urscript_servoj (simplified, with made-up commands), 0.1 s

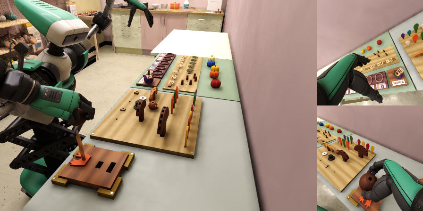R joints 144 108 -76 99 116 -98 12, 380 -479 182, 0 47 -88, 100 1 1, 50, tips 15 13 125, 24 77 125, 6 78 125, -10 42 56, -22 42 51. L joints 155 47 -82 91 95 -104 45, 519 196 312, 0 0 -100, -100 0 0, 96, tips 15 12 123, 21 -106 124, 4 -106 125, -13 -107 122, -28 -104 102. Torso joints 86. Base. Camera 600 -956 502, 2 86 -52, 100 -1 2
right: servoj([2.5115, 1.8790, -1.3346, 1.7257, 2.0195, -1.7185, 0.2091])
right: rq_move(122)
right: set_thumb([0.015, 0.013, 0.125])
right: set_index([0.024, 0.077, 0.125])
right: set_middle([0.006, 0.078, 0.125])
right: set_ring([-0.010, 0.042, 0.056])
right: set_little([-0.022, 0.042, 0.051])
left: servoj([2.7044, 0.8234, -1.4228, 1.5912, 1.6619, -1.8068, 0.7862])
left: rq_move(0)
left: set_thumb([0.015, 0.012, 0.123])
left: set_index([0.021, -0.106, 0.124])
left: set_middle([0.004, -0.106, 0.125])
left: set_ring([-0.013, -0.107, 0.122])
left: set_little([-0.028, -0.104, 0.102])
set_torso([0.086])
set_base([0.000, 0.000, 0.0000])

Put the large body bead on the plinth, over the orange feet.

right: servoj([2.5049, 1.8790, -1.3239, 1.6770, 2.0098, -1.7392, 0.1717])
right: rq_move(161)
right: set_thumb([0.016, 0.031, 0.122])
right: set_index([0.023, 0.069, 0.124])
right: set_middle([0.006, 0.069, 0.124])
right: set_ring([-0.011, 0.042, 0.057])
right: set_little([-0.021, 0.041, 0.052])
left: servoj([2.7059, 0.8231, -1.4220, 1.5901, 1.6623, -1.8084, 0.7855])
set_base([0.000, 0.000, 0.0004])
